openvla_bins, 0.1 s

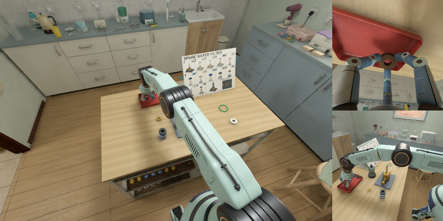R -140 -104 992, -12 40 91, -99 0 -13, 37, tips 0 -26 146, 23 14 146, -23 13 146. Base. Camera 1553, 0 -63 -77

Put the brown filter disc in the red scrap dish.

128 131 132 128 128 128 39 128 128 128 128 128 128 128 128 128 128 128 128
